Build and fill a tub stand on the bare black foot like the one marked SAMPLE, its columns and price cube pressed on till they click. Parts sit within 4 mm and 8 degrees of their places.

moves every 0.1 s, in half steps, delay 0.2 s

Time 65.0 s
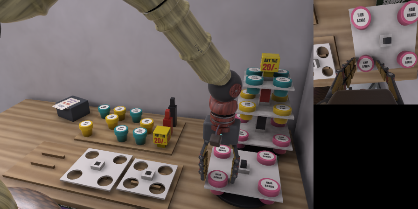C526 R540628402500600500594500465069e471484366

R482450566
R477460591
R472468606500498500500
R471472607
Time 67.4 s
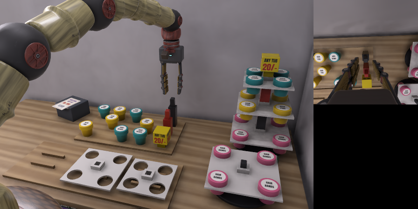C526 R512606509500600499595500470046e459512419

hold
hold
R500498494
R501498493
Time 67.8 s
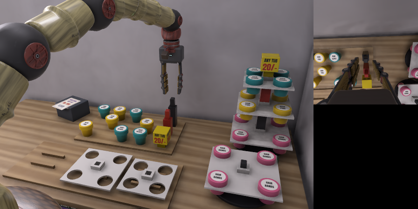C526 R512606509500600500595500470046e459512420

hold
hold
hold
hold
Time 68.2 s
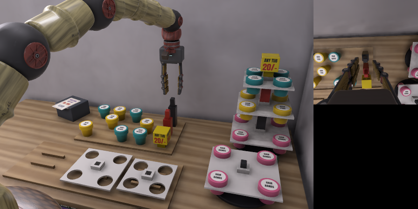C526 R512606509500600500595500470046e459512419

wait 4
R498496496
hold
hold
hold
R499510499
R497526497
R497542497
R500546497
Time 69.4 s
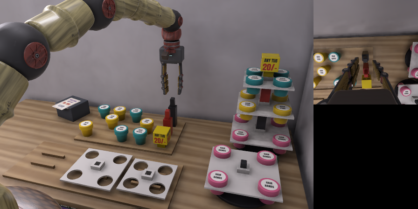C526 R512608509500600500595500470046e459513420

R500548497
R500546497
R500544497
R498542496
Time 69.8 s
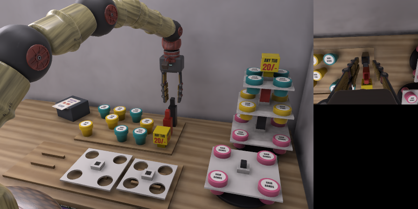C526 R512618509500600499595500470046e460517421

R498534496
R500520497501500499475
R500508497
hold
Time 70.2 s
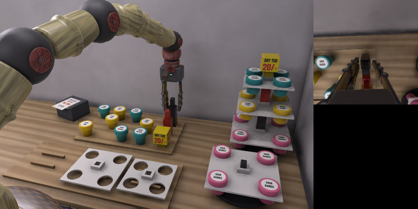C526 R512627508500600499595500470046e461521422

R500498497
hold
hold
hold
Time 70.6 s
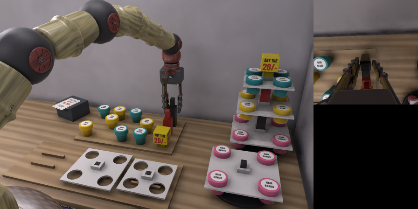C526 R512628508501600500595499470036e461521422

hold
hold
hold
hold
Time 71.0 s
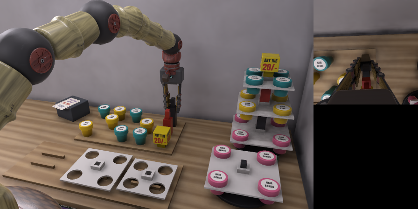C526 R512628509500600500595500470031e461521422

R498480496
R500458494
R505426486
R512408467
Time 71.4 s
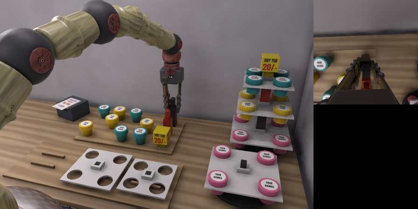C526 R512626508500600500595500470031e460519422

R525408444
R536422424
R544444410
R548458402
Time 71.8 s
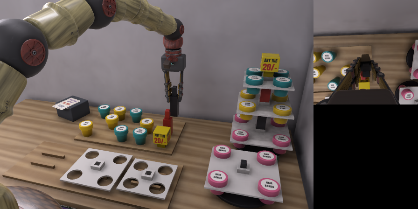C526 R516609501501600501595499470031e460505413

R551472399497500500500
R549478398
R549484398499500499500
R549488398
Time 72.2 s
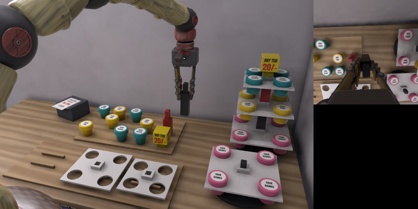C526 R526602481500600500595500470031e463494401

R549494395499500499500
R549496395
R548500397
R548500400
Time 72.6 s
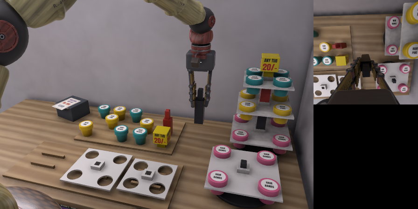C526 R537600460501600500595499470031e467488389

R548502400
R548504397
R548504397
R547504401
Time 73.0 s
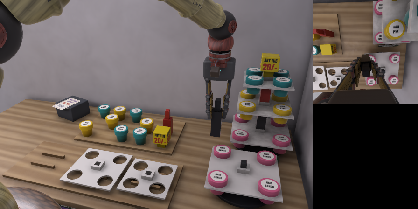C526 R548601438501600500595499470031e471486379

R541502412
R533502427
R523500450
R513498468
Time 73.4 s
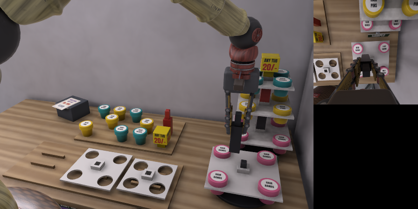C526 R558603419501600500595499470031e475485371

R504498484
hold
hold
hold
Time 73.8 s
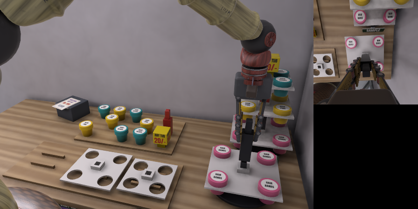C526 R561603413501600500595499470031e476485369

hold
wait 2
R496494502
hold
hold
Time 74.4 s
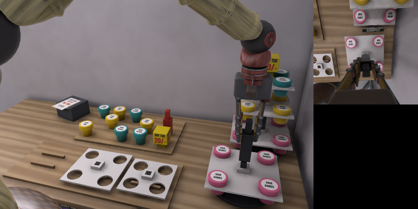C526 R561603413501600500595499470031e476485369

hold
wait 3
R496498499
R496502499499500499500
R499506499
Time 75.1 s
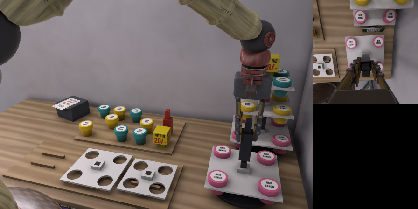C526 R561603413501600500595499470031e476485369

R499508499
R499506499
R496506499500500497500
R496504499
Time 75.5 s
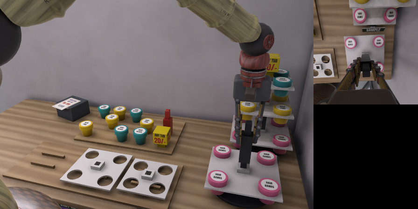C526 R561606413502600499595498470031e477486370

R496506499
R499504499
R499508499
R499506499
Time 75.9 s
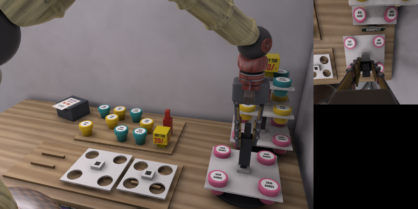C526 R561608413503600499595497470031e477487370

R499508499
R499504499
R499506499
R499506499
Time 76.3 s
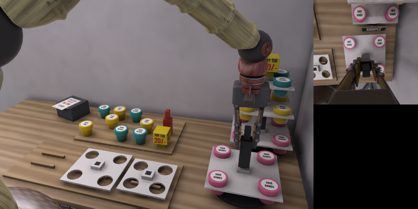C526 R561610413502600499595498470031e478488371

R499504499
R497500497
hold
hold
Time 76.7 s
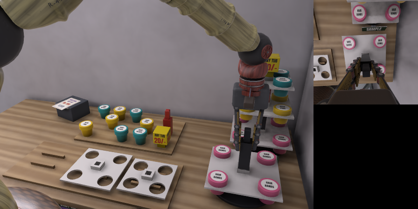C526 R561611413502600499595498470031e478488371

R496508499
R496514499
R494520497499500501500
R493528496
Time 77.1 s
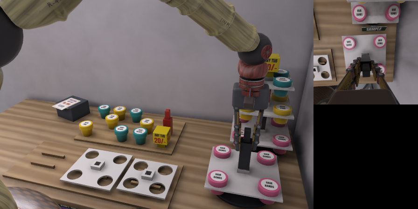C526 R561611413503600499595497470031e478488371

R493534496
R491542495
R491548495
R490552493497500503500
